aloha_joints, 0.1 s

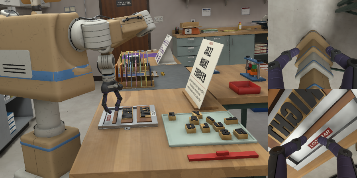R joints 98 9 -117 123 -67 -11 39, 279 -136 44, 7 -2 -100, -95 30 -7, 22, tips 0 -20 146, 0 19 146. L joints 116 46 -122 132 -69 3 -53, 299 300 117, 0 1 -100, 71 -70 0, 56, tips 0 37 146, 0 -36 147. Torso joints 503. Base. Camera -759 -905 467, 82 51 -25, 52 -86 -6
[2.025, 0.805, -2.136, 2.297, -1.201, 0.058, -0.929, 0.44, 0.000, 0.037, 0.146, 0.000, -0.036, 0.147, 1.712, 0.149, -2.043, 2.144, -1.164, -0.193, 0.677, 0.17, 0.000, -0.020, 0.146, 0.000, 0.019, 0.146, 0.503, 0.000, 0.000, 0.000]

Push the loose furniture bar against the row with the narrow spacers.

[2.025, 0.805, -2.136, 2.298, -1.201, 0.058, -0.928, 0.44, 0.000, 0.036, 0.146, 0.000, -0.036, 0.147, 1.714, 0.154, -2.058, 2.157, -1.126, -0.216, 0.236, 0.17, 0.000, -0.020, 0.146, 0.000, 0.019, 0.146, 0.503, 0.000, 0.000, 0.000]
